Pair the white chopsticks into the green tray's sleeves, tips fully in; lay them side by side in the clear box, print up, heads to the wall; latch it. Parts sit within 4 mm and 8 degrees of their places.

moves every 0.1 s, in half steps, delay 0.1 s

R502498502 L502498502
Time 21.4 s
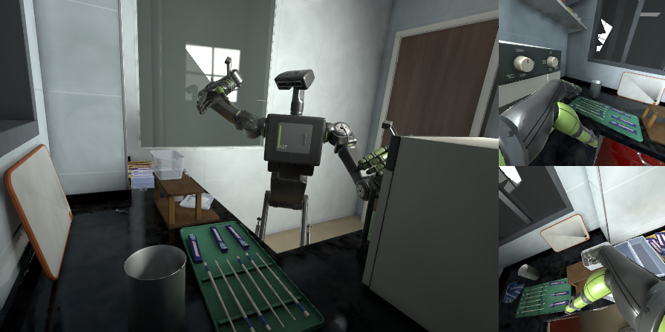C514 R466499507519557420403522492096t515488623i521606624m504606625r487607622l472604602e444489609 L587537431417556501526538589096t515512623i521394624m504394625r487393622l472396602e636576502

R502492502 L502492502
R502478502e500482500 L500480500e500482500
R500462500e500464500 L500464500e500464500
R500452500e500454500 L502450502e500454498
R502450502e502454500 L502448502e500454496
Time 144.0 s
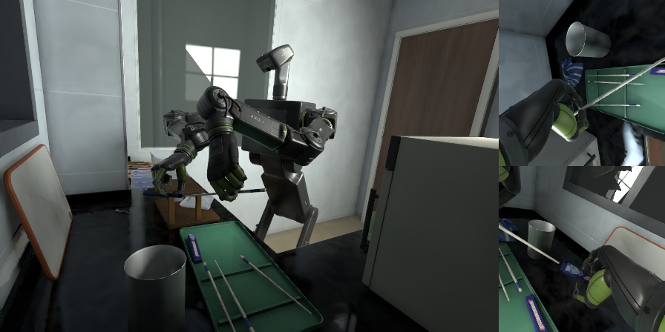C514 R451564409506590457444467423008t517530607i518562608m506545562r489542556l478541551e425522516 L499550384557581513526467591000t517463606i519447608m507455563r490457556l478458551e544525429

L492498515498496500500e500484498
L488498515e490486501
L485502514e486488503
L479506514e481488506
L476506517t502495497e483482506
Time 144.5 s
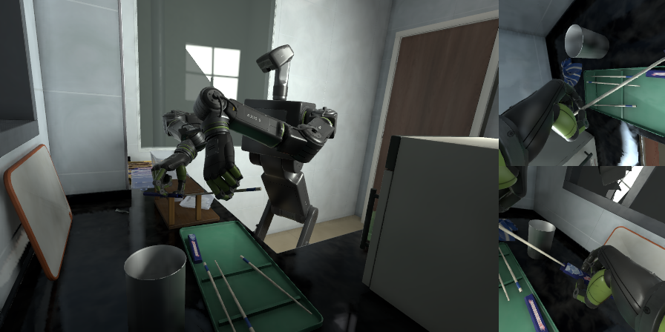C514 R451564409506590457444468423008t517530607i518562608m506545562r489542556l478541551e425522516 L496550386557581513525468592000t517463606i519447608m507455563r490457556l478458551e543523429

L472510517502500504500e483484508
L470514517505502506500
L464516522503502506500
L460514524500502504500
L459512526
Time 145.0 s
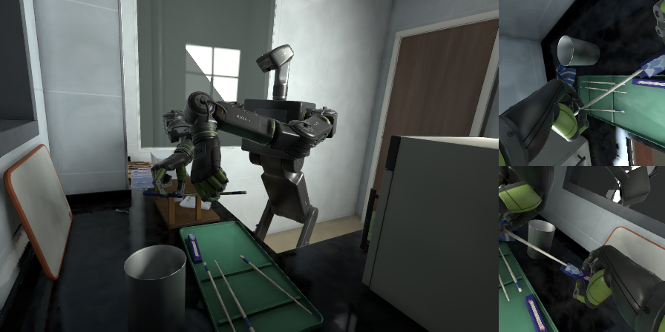C514 R451564409506590457444467423008t517530607i518562608m506545562r489542556l478541551e425522516 L487554391555582514526467591000t518463606i519447608m507455563r490457556l478458551e538521431

L463510526500500502500
L478504518
L495498507
L502498502
hold
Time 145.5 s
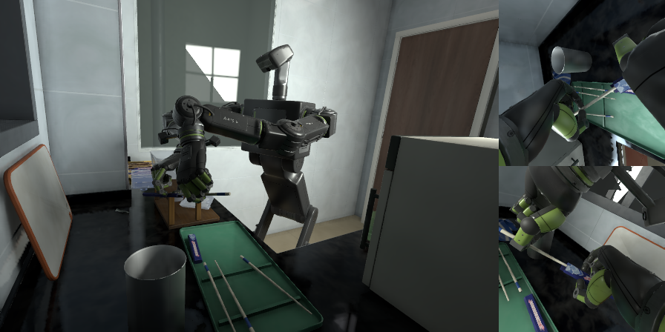C514 R451564409506590457444468423008t517530607i518562608m506545562r489542556l478541551e425522516 L479557395554583514527467590000t518463606i519447608m507455563r490457556l478458551e531520436

hold
Rt501505497i501493496
Lt501496498i501504497
Lt500499499i500502499
Lt500501500i500499500
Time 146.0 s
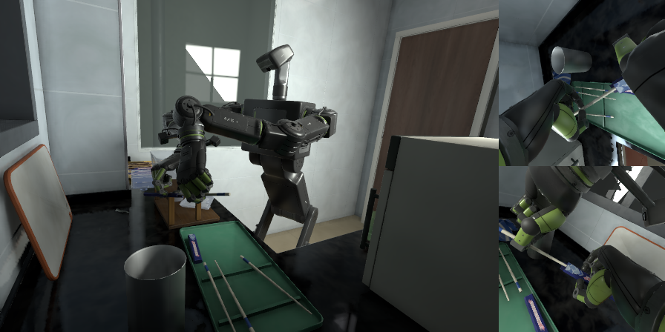C514 R451564409506590457444468423008t518530607i518562608m506545562r489542556l478541551e425522516 L479557395554583514527467590000t518464606i519447607m507455563r490457556l478458551e531520436

Lt500503500i499497500
Lt500505501i499495500
Lt500507501i499490500m500501505r500502504l500500503
Lt500503500i499492500m500502507l500501503
Lt500499500i499495500m500501509r500502507l501502506
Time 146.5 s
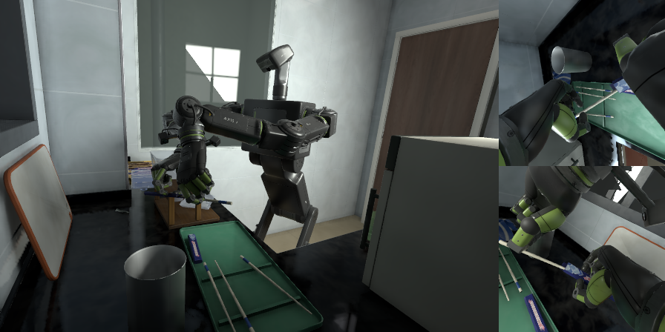C514 R451564409506590457444468423008t518530607i518562608m506545562r489542556l478541551e425522516 L479557395554583514527467590007t518470607i518440608m507456565r490458558l478459552e531520436

Lt500498500i500499500r500500504
Lm500499504r500500504l500500503
Lr500500502l500500502
Lm500500502r500500502l500500502
L502494500r500500502
L499476494
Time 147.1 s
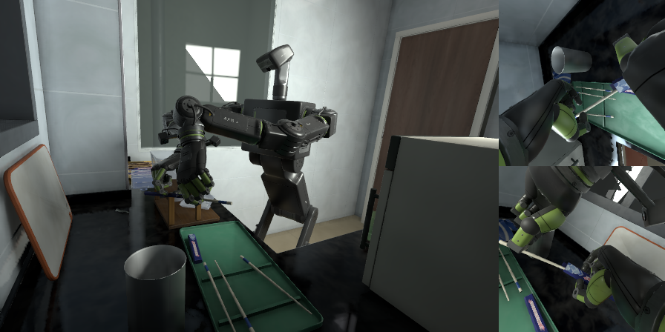C514 R451564409506590457444468423008t518530607i518562608m506545562r489542556l478541551e425522516 L479557395554583514527467590007t518469607i518437608m507456574r490459564l478460558e531520436

L502458484r500501501
L535454468
L568460455
L574472456
L565480465
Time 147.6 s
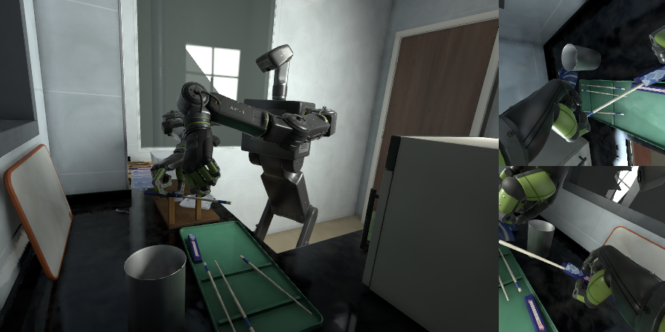C514 R451564409506590457444467423008t518530607i518562608m506545562r489542556l478541551e425522516 L488547387554583514527467590007t518469607i518437608m507457574r490460566l478460559e539516430

L555484472
L549492473500504502500e542496478
L531528469499518514500
R498492502498502496500 L517564466499532530500
R488464501490504481500 L511580467500538536500
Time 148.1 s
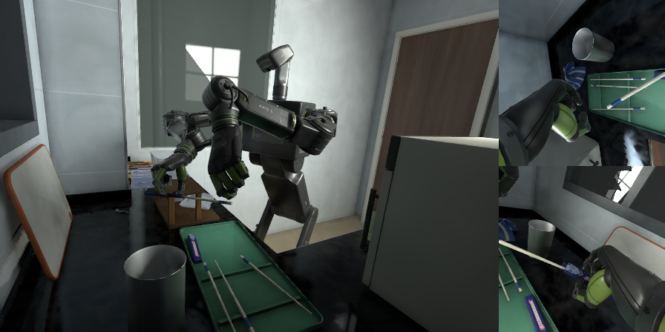C514 R451564409506590457444468423008t518530607i518562608m506545562r489542556l478541551e425522516 L499547378550586511534469589007t518469607i518437608m507457574r490460566l478460559e551518425

R474434505482506464500 L510582465500540538500l500501500
R466418506477506454500 L508582465498540540500
R466418506475506454500e476498541 L506584465498540540500
R468420505473508457500e481500534 L506584465498540538500
R468422505473510457500e485506532 L508584465498540538500
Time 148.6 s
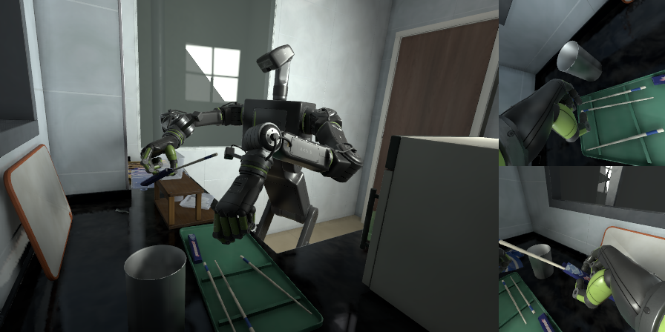C514 R444545408533573441430477432008t518530607i518562608m506545562r489542556l478541551e418522527 L500573367515599496575491565007t518469607i518437608m507457574r490460566l478461559e575539426

R470426505472512459500e491516525 L510584465498538538500
R472426505468512459500e494524523 L509584467500534536500
R472426505468512459500 L506572479499522524500
R472430505470512463500 L501556492
R484458504482508478500 L500532500498502504500
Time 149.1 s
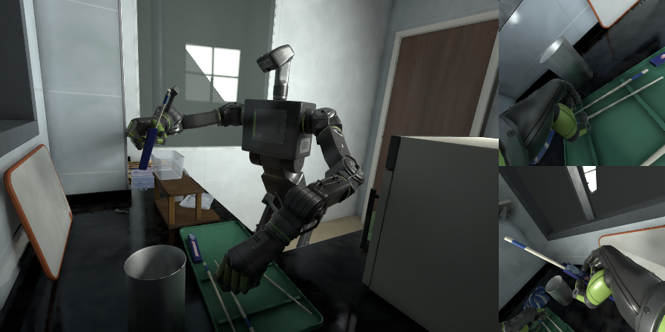C514 R438526408547541422418489444008t518530607i518562608m506545562r489542556l478541551e416526532 L501593359487599495590514542007t518469607i518437608m507457574r490460566l478461559e576546429

L500516504
R502496502
hold
R500498504
hold
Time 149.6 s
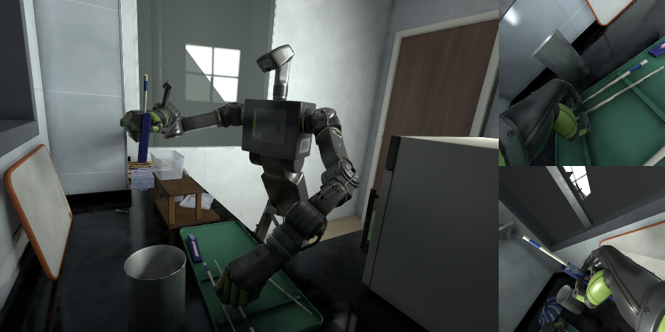C514 R436520408548530418415493448008t518530607i518562608m506545562r489542556l478541551e417529533 L501598358485599495590516541007t518469607i518437608m507457574r490460566l478461559e574548430

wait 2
R500498502
hold
L500502504498500502500
L505508506495500509500
L507510505495500511500
L504508504
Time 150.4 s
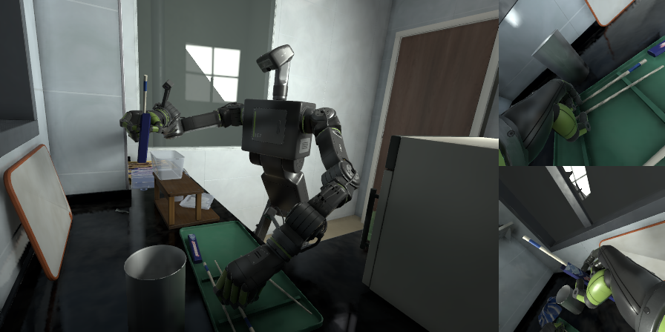C514 R436520408548530418415493448008t518530607i518562608m506545562r489542556l478541551e417529533 L501600358482598492589520541007t518469607i518437608m507457574r490460566l478461559e576551432

Rt499506496i501494497 L502508504
L500508504
L500504504
hold
L500498502
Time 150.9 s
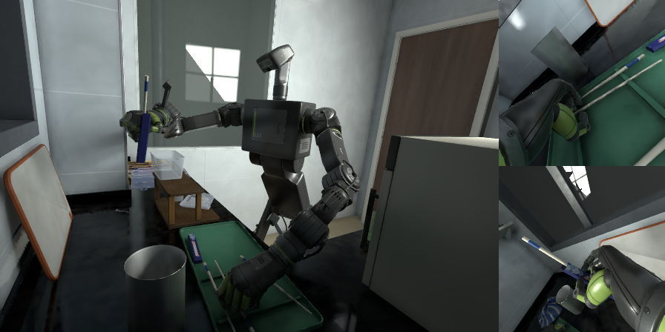C514 R436520408548530418415493448008t517531606i518563608m506545562r489542556l478541551e417529533 L502602359480598492589521541007t518469607i518437608m507457574r490460566l478461559e576551432

hold
hold
L500496504t500495500i500505500
hold
Li500505500
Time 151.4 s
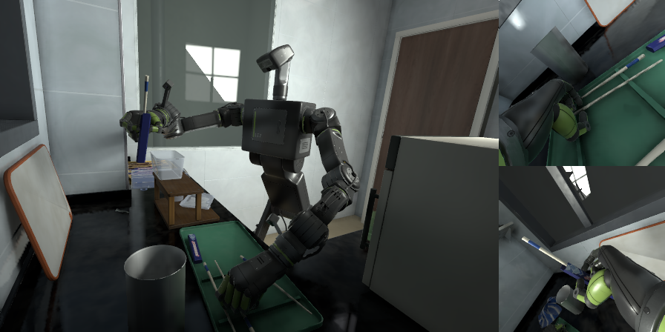C514 R436520408548530418415493448008t517531606i518563608m506545562r489542556l478541551e417529533 L501602359480598492589521541004t518466607i518439608m507457574r490460566l478461559e575551432

Li501505500
Li501505500
Lt500504500i501505500
Lt500503500i500501500
Lt500499499i500501499m500500499
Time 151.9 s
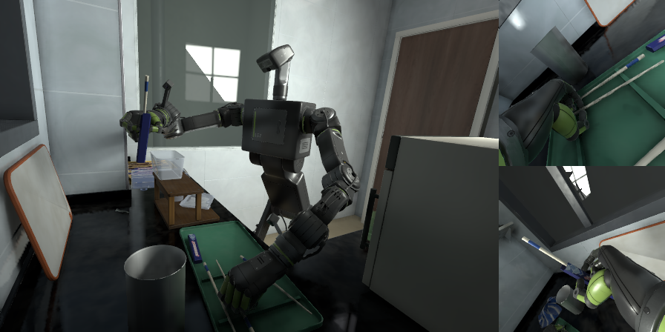C514 R436520408548530418415493448008t517531606i518563608m506545562r489542556l478541551e417529533 L502602359480598492589521541000t518466607i519446608m507457574r490460566l478461559e576551432

Lt500494497i500504497m500500497r500500497l501499498
Lt501493497i501506497l501499497
Lm500500497r500500497
Lt501495498m500500497r500500497l501500498
R504510502505498506500 Lt501494498m500500497r500500497l500500498
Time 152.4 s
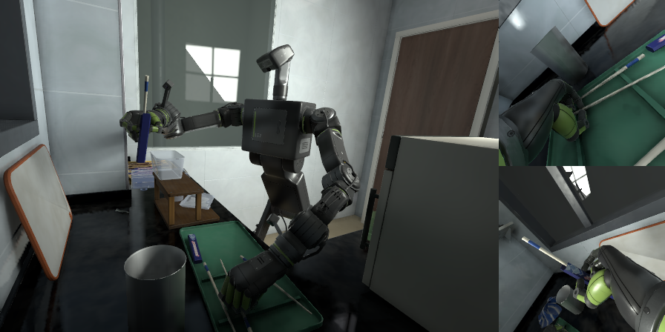C514 R436520408548530418415493448008t517531606i518563608m506545562r489542556l478541551e417529533 L502602359480598492589521541000t518464606i519448607m507457570r490460562l479460556e576551432

R512532501514494519500 Lm500500497r500500497l500500498
R518546500521492528500 Li501505497m500500497r500500497l500500498
R520548500523492530500
R520550500525490530500e501472486 Lm500500497r500499497l500499498
R520550500525490530500e504472479
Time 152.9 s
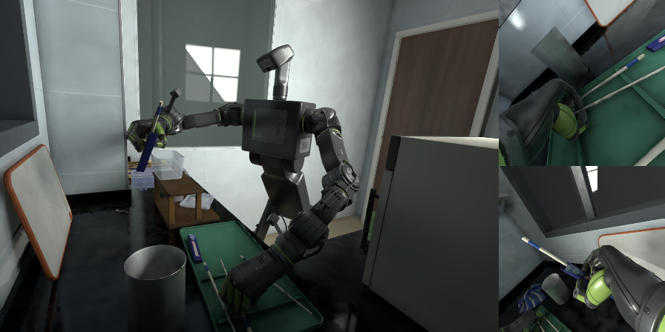C514 R439532408544552427421485441008t517531606i518563608m506545562r489542556l478541551e417526531 L502602359480598492589521541000t518463606i519448607m507456566r490460559l479460554e576551432

R518550500523492530500e508480477
R520550500521494530500e510486477 Lm500499498r500499499l500499499
R520552502521494532500 L500490502502500502500
R522552500519494532500 L500474502504502504500
R520552500517494532500 L498454504504494500500m500499499r499499499l500499499
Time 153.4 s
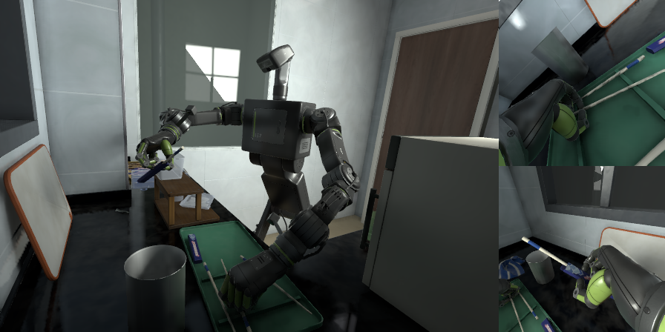C514 R445549408527579445432476431008t517531606i518563608m506545562r489542556l478541551e420521524 L501600358479598494589522541000t518463606i519448607m507455563r490459557l478459552e576551431

R520554502517496532500 L495436513503478494500
R522552502517496532500 L490434523505462485500
R522550500517496532500e526498461 L487444530504450481500
R516540500513496525500e521496470 L483450530504444481500
R506518501505498512500 L483450530504442481500e461494496
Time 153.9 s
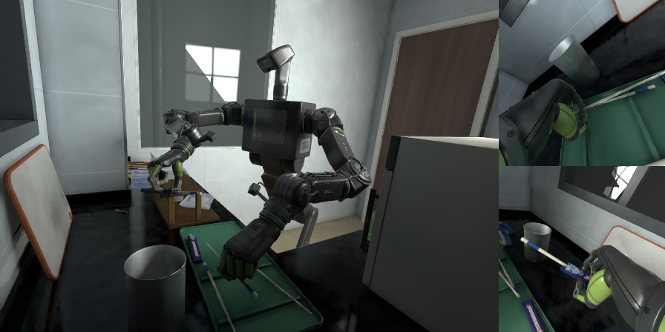C514 R449563408506591458442469424008t517531606i518563608m506545562r489542556l478541551e424521517 L500587363492599493574511567000t518463606i519448607m507455563r490458556l478458551e582548430

Rt500505498 L481448530506440481500e441488494
L481444530510438481500
R500496504500500500500 L485432530510448479500
L487412528510468477500
L488396523508488477500
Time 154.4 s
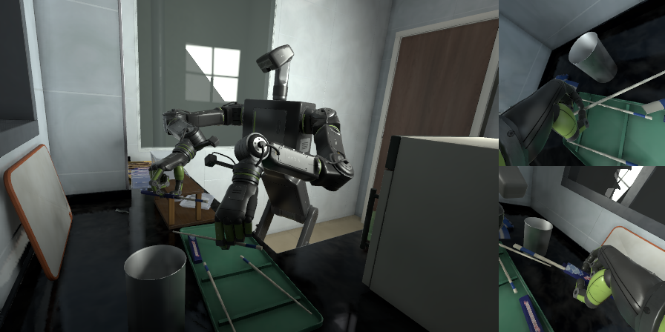C514 R449564408503591459444468424008t517531607i518563608m506545562r489542556l478541551e426521515 L496571371512599500532496595000t518463606i519448607m507455563r490458556l478458551e568542428

L492390521508502479500
L494390521508508481500
L492390519506510481500
L488412519504510483500
L480450524503508488500
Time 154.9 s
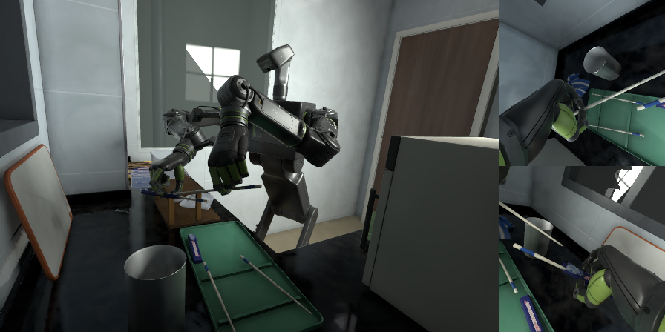C514 R449564408503591459444468424008t517531607i518563608m506545562r489542556l478541551e426521515 L494540376531595505534484593000t518463606i519448607m507455563r490458556l478458551e551521425

L480486522
L489498511
hold
L502498502502500500500
hold
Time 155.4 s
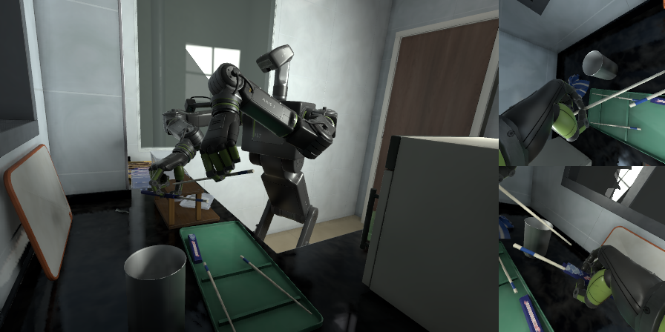C514 R449564408503591459444468424008t517531607i518563608m506545562r489542556l478541551e426521515 L492539378534594506535482592000t518463606i519448607m507455563r490458556l478458551e548519426

L500498504500500500500
hold
R500500502498500498500 L505506506
R500500502495500494500 L511520509
R502500502495500494500 L515532512
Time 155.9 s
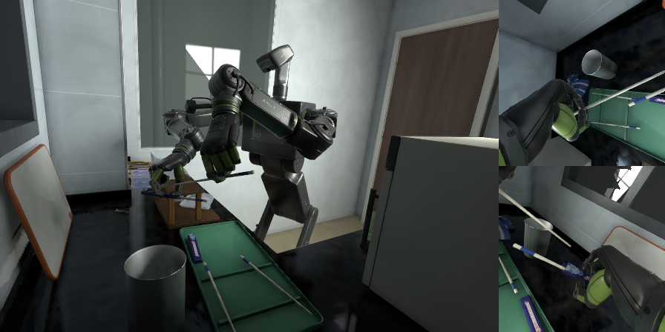C514 R449564408505591458443468424008t517531607i518563608m506545562r489542556l478541551e425522516 L492541379534594506535482592000t518463606i519448607m507455563r490458556l478458551e549521426

L515534512
L511526511500500498500
L509514507
R498498504 L505506506
hold
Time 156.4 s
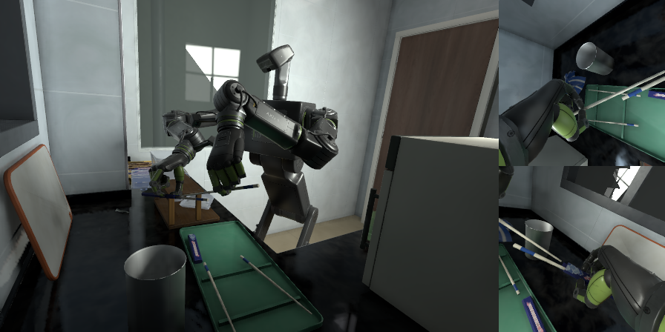C514 R449564408506590457443468425008t517531607i518563608m506545562r489542556l478541551e425522516 L495547381535594506534482592000t518463606i519448607m507455563r490458556l478458551e553526426

hold
hold
R502498502 L497502506
L491504511500500502500
L485506512e492498503
L485504512
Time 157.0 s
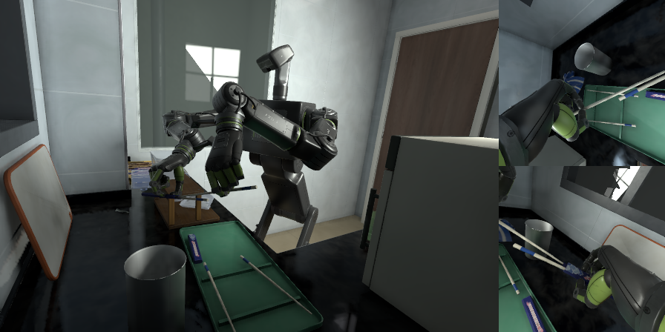C514 R449565408506590457443468425008t517531607i518563608m506545562r489542556l478541551e425522516 L493549382534594506534482592000t518463606i519448607m507455563r490458556l478458551e552527426

L481504514
L478506516
L474512519502502504500
L472514519505502506500
L470514521503502506500
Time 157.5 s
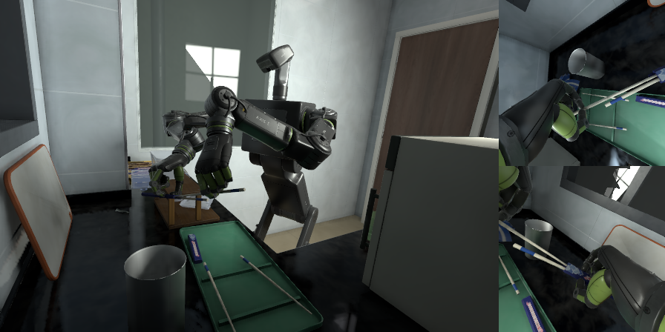C514 R449565408506590457443468425008t517531607i518563608m506545562r489542556l478541551e425522516 L486552386532594507536481591000t518463606i519448607m507455563r490458556l478458551e548528428

L466514524503502506500
L464514526502502504500
L464510524
L478506516500500502500
hold
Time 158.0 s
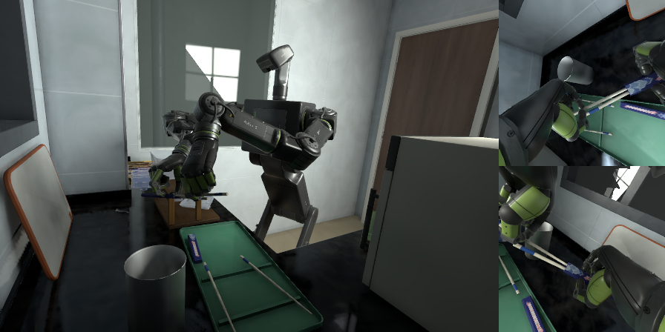C514 R449565408506590457443468425008t517531607i518563608m506545562r489542556l478541551e425522516 L477555392529595509537480591000t518463606i519448607m507455563r490458556l478458551e542529431

hold
hold
hold
Lt501496498i501504498r500499500
Lt500499499i500502499
Lt500501500i500499500r500501500
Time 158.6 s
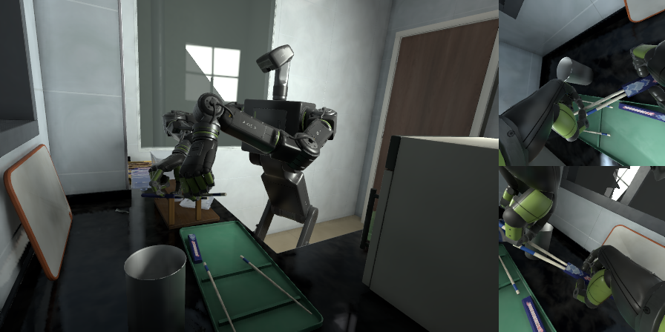C514 R449565408506590457443468425008t517531607i518563608m506545562r489542556l478541551e425522516 L477556392529595509537480591000t518463606i520447608m507455563r490458556l478458551e542529431

Lt500503501i499497500r500501500
Lt500505502i499495500
Lt500506501i499491500m500501505r500501504l500502503
Lt500503499m500502507l501503505
Lt500501499m500501508r500501507l500501503
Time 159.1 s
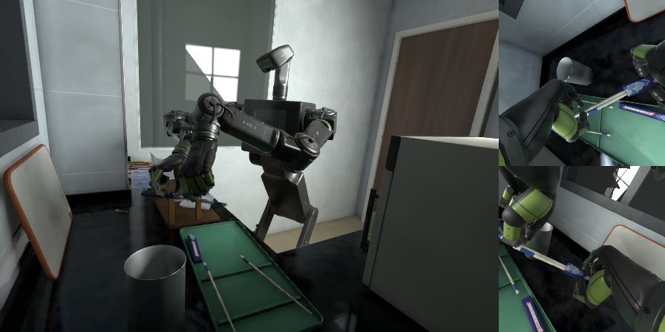C514 R449565408506590457443468425008t517531607i518563608m506545562r489542556l478541551e425522516 L477555392529595509537480591006t518469607i518440608m507455565r490459558l478459552e542529431

Lm499500506l501501505
Lm499500505r500501503
Lr500500502l501501504
Lr500500502
L500494502
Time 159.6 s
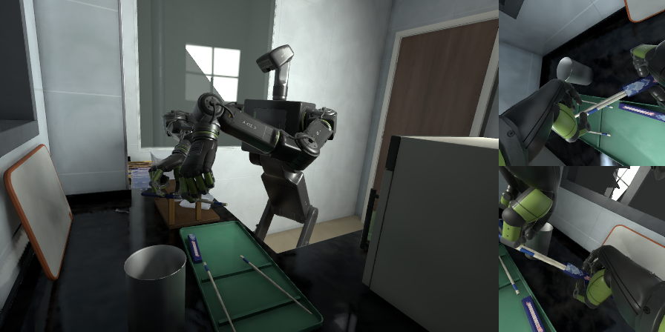C514 R449565408506590457443468425008t517531607i518563608m506545562r489542556l478541551e425522516 L477555392529595509537480591007t518469606i518437608m506457574r490460564l479461559e542529431

L498482500r500500502
L498468496
L514464484e507464487
L535466472e528466479
L553470464
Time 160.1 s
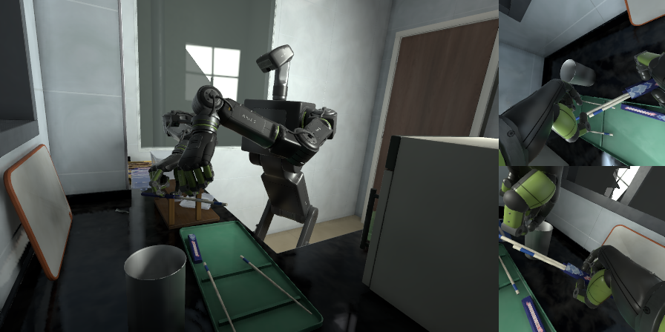C514 R449565408506590457443468425008t517531607i518563608m506545562r489542556l478541551e425522516 L477550390529595509537480591007t518469606i518437608m506457574r490460566l479461559e542525430

L558474462
L557478464
L551482469
L551486469
L548488477500504500500
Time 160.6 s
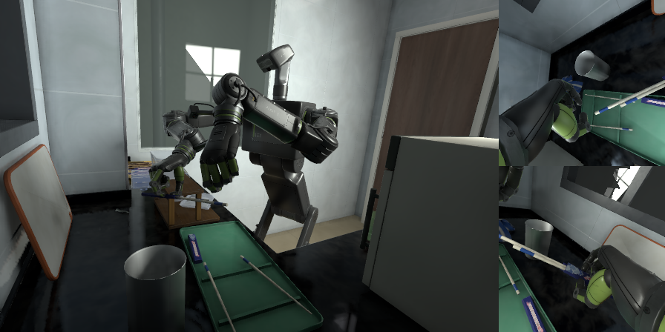C514 R449565408506590457443468425008t517531607i518563608m506545562r489542556l478541551e425522516 L492544380529595509537480591007t518469606i518437608m506457574r490460566l479461559e553522425

L534500517495518507500
L519512562489532513500
L513520587488542515500e580554500
L512522599488548517500
R494474503495502488500 L513526605488550519500
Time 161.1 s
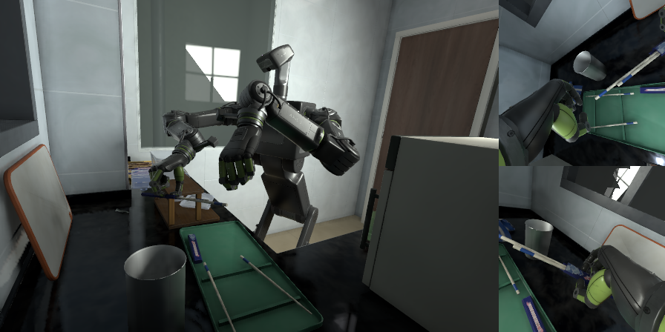C514 R449565408506590457443468425008t517531607i518563608m506545562r489542556l478541551e425522516 L500546387522598496557490581007t518469606i518437608m506457574r490460566l479461559e570531423

R482436504485504471500 L515526605488552521500
R475412507478506460500e472486539 L515526605490552523500
R473406509477506456500 L513526605496552523500e582546534
R475404507475506456500 L513526601499554524500
R475402507473508457500 L515528601501554526500
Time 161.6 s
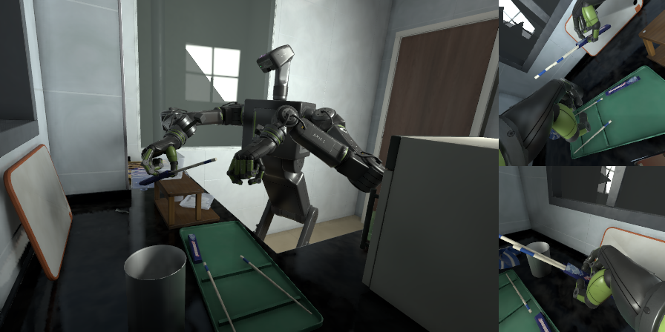C514 R445545408530576443431477432008t517531607i518563608m506545562r489542556l478541551e419519525 L503554417493598481590515540007t518469606i518437608m506457574r490460566l479461559e599545432

R477408506472510459500 L516528599501552524500
R477408506470512461500e490510523 L514528599501554524500
R477410506468512461500e494510517 L510520575500542520500
R479408506468512461500 L506508536501518512500
R482430504475510468500 L501500510502504504500
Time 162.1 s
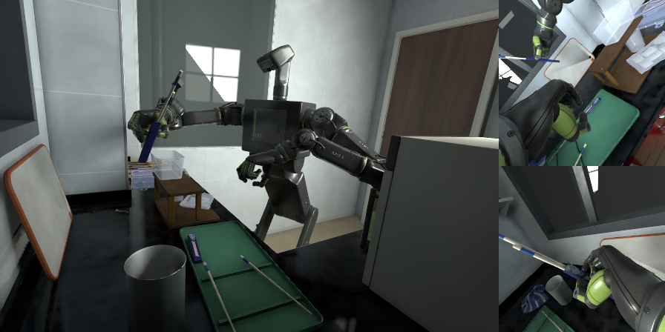C514 R439518408547542422417489445008t517531607i518563608m506545562r489542556l478541551e416522531 L506561441466593488594534499007t518469606i518437608m506457574r490460566l479461559e617546441

R490466503
R498492502 L498498500
R500496502498500500500
hold
R502498504
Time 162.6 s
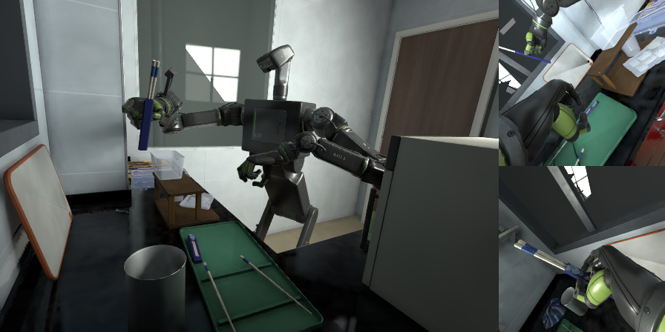C514 R437511408548530417415493448008t517531607i518563608m506545562r489542556l478541551e416524531 L505561441466593489594534499007t518469606i518437608m506457574r490460566l479461559e617546441

B501501504
B503504514
B506508529
B510513544
B512517557
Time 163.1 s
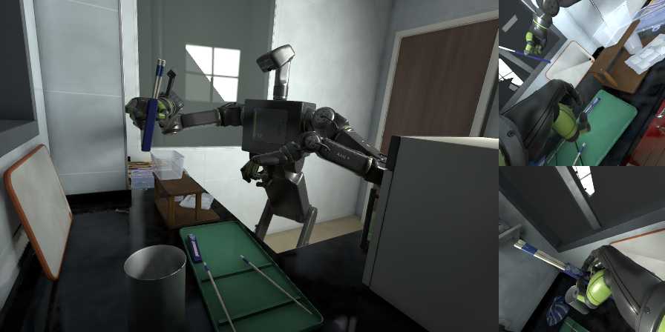C514 R443511403552529420417493444008t517531607i518563608m506545562r489542556l478541551e418524524 L510560438466593488594534503007t518469606i518437608m506457574r490460566l479461559e621546443

B513519565
B514520570
B515520569
B514520566
B512518560
